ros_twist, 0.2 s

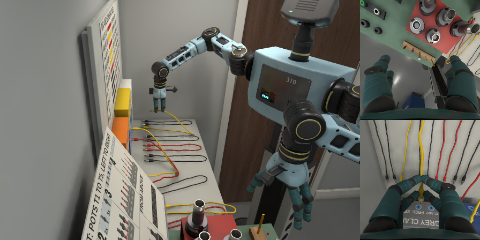R 257 -574 988, -3 -6 -100, 46 89 -7, 0, tips 19 -4 131, 19 8 132, -19 14 131, -19 -8 131. L 471 270 1175, 0 0 -100, 0 -100 0, 112, tips 19 66 131, 19 -66 131, -19 -66 131, -19 66 131. Base. Camera 952 484 1646, -54 -68 -49, -80 60 5

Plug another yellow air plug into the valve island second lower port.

right_twist: {linear: {x: 0.179, y: 0.187, z: 0.055}, angular: {x: -0.06, y: 0.02, z: -0.05}}
right_gripper: {position: 0.000}
right_thumb: {thumb_x: 0.000, thumb_y: -0.037, thumb_z: 0.031}
right_index: {index_x: 0.000, index_y: 0.051, index_z: 0.045}
right_middle: {middle_x: 0.000, middle_y: 0.051, middle_z: 0.042}
right_ring: {ring_x: 0.000, ring_y: -0.051, ring_z: 0.042}
left_twist: {linear: {x: 0.000, y: 0.000, z: 0.000}, angular: {x: 0.00, y: 0.00, z: 0.00}}
left_gripper: {position: 0.112}
left_thumb: {thumb_x: 0.000, thumb_y: 0.000, thumb_z: 0.000}
left_index: {index_x: 0.000, index_y: 0.000, index_z: 0.000}
left_middle: {middle_x: 0.000, middle_y: 0.000, middle_z: 0.000}
left_ring: {ring_x: 0.000, ring_y: 0.000, ring_z: 0.000}
cmd_vel: {linear: {x: 0.000, y: 0.000}, angular: {z: 0.00}}
